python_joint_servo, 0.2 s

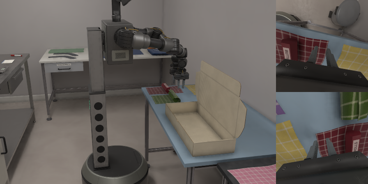R joints 79 -14 -115 45 -63 9 66, 570 37 46, 0 6 -100, -100 5 0, 28. L joints 82 17 -114 71 -60 3 54, 580 175 45, -1 -6 -100, 100 -5 0, 28. Torso joints 815. Base. Camera -221 -1989 776, 20 92 -34, 98 -21 -1
right.servo_j([1.382, -0.236, -2.009, 0.792, -1.106, 0.162, 1.159])
right.gripper.move(0.028)
left.servo_j([1.432, 0.292, -1.985, 1.242, -1.055, 0.051, 0.937])
left.gripper.move(0.028)
torso.move(0.815)
base.move(0.000, 0.000, 0.000)

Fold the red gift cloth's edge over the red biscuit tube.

right.servo_j([1.344, -0.262, -2.040, 0.719, -1.078, 0.169, 1.130])
left.servo_j([1.399, 0.280, -1.995, 1.202, -1.029, 0.039, 0.918])
